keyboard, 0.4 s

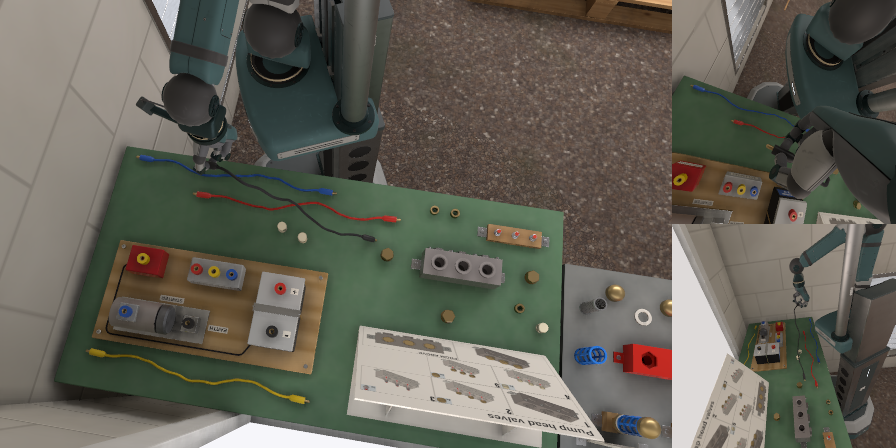R -232 880 381, -31 83 -46, 44 55 71, 1, tips 18 35 106, 19 57 108, 6 45 62. Base. Camera 1174, 1 96 30, 100 -1 0

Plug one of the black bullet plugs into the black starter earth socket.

> a70 f18 s37 k21 e13 j8 x1
